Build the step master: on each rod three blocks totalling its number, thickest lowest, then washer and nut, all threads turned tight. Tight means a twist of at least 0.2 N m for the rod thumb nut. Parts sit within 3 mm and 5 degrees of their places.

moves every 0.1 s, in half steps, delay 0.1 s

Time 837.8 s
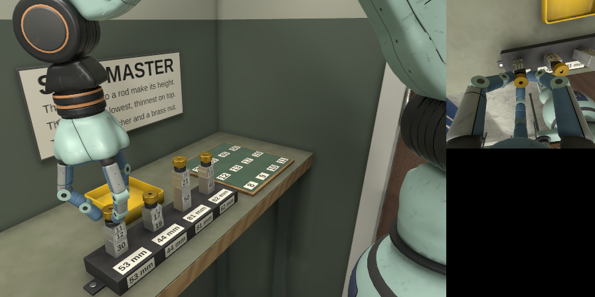C523 R459563349509600500595491528024t500480646i518510646m483510646e526454351

R500500500499402503500t500499500i501501500
R501498497497388503500t500499500i501500500m498501500
R502498499497384503500i501501500m498501500
R500500500497384503500t500498500m498501500
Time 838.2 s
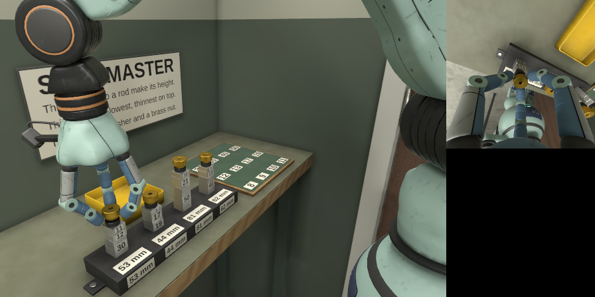C523 R459563349506600505553493585029t500477646i520511646m481511646e527453351

R500500500496384501500t500499501i501501501
R501498502496384501500t500499501
R501498502494384500500m499500500
R500498500495384498500
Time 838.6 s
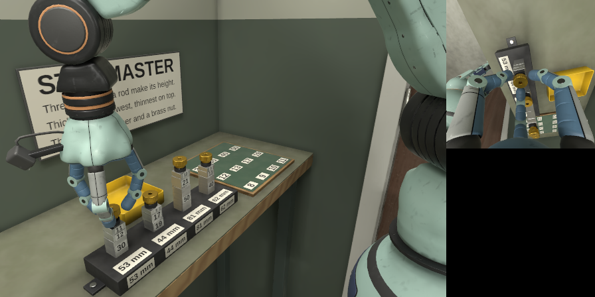C523 R459563349500600504469496595032t500476647i521512647m480512646e530451351

R498500501496384500500
R498500501497382499500
R500500500499384496500
R500500500499384498500
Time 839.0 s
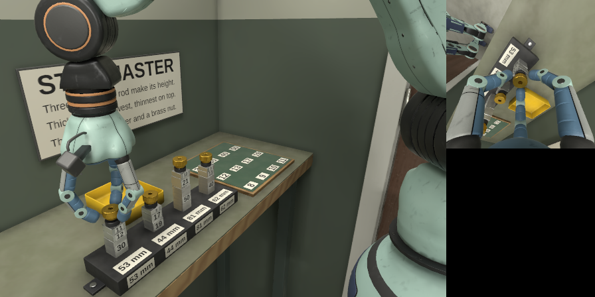C523 R459563349500600501407500537032t500476647i521512647m479512646e531451352

R500500500497384499500
R500500500500386500500
R500500500500384500500
R500500500500384500500
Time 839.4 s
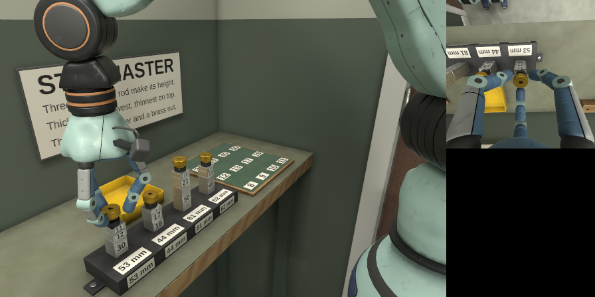C523 R459563349500600500412500453033t500476647i521512647m479512646e530451352

R500500500500382500500
R500500500500384500500
R500500500500384500500
R500500500500384500500
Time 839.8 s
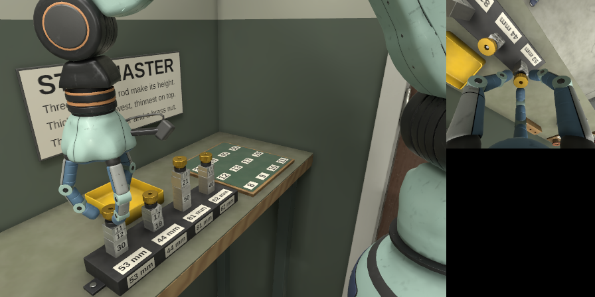C523 R459563349501600500480500402033t500476647i521512647m479512646e530451352

R500500500500382500500
R500500500500384500500
R500500500500384500500
R500500500500382500500
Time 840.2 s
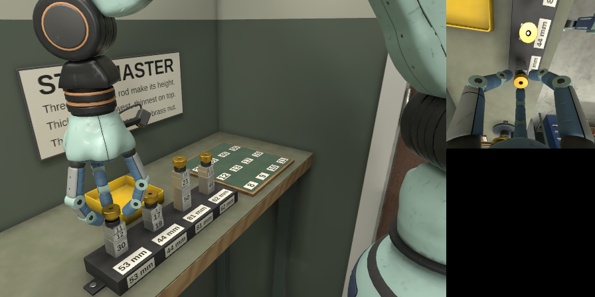C523 R459563349501600500563499422033t500476647i521512647m479512646e530451352

R500500500500390500500t500505500i495497500m504498500
R500500500500422500500
R500500500500452500500t500506500i495497500m504498500
R500500500500478500500t500505500i495497500m504498500
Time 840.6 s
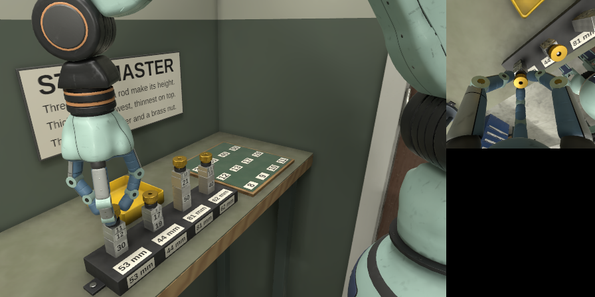C523 R459563349501600500598499480025t500480647i517510647m482510647e530451352

Rt500505500i499499500m504498500
Rt500502499i497498498m501499499
Rt500506497i491494495m507496496
R500500500500508500500t500510494i486491492m512493493
R500500500500550500500t500510495i487492493
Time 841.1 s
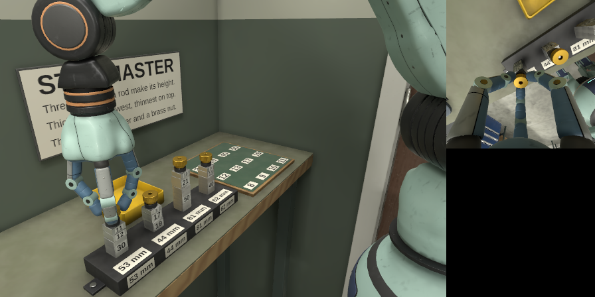C523 R459563349501600500599499486021t500482647i516510647m483510646e530451352

R500500500500594500500
R500498500500614500500i487492493
R500498500500618500500t500511495i485491492m512491493
R500500500500620500500t500512494i483490491m514490492
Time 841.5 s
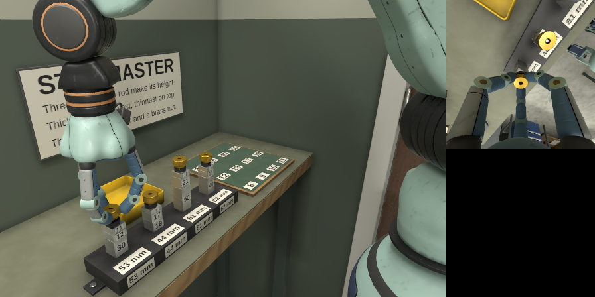C523 R459563349501600500575499434020t500483646i516509647m484510646e530451352

R500500500500620500500t500513494i483490490m515490492
R500498500500620500500
R500498500500618500500m514490492
R500500500500618500500
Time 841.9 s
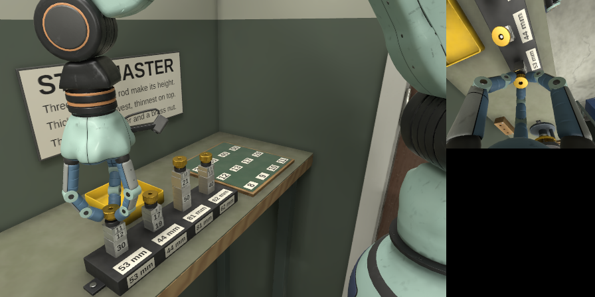C523 R459563349501600500495500400019t500483646i515509647m485510646e530451352

R498500501502618499500
R498498501502618499500
R500500500500618500500
R500500500500618500500
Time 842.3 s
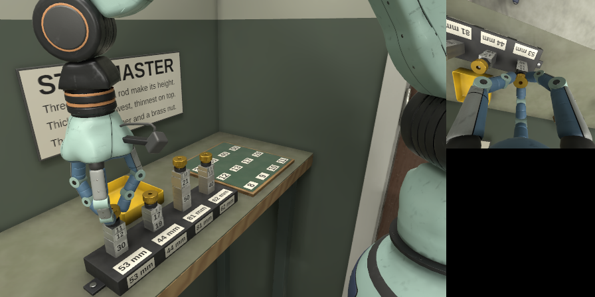C523 R459563349501600500419501442019t500483646i516509646m485510646e530451352

R500498500500620500500
R500500500500618500500
R500500500500618500500
R500500500500618500500i483491491m513489492
